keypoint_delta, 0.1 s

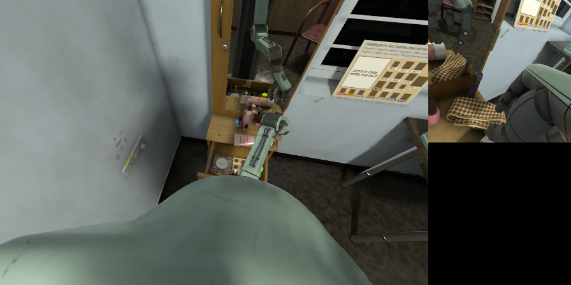R 329 779 538, -5 98 19, 93 -2 37, 12, tips 20 34 148, 21 78 150, 8 52 90, -13 48 80. Base. Camera 1005, 0 86 51, 100 0 0

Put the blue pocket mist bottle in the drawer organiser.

R521500525502498510495499505t500500500i500499500m500500500r500500500 B500500500
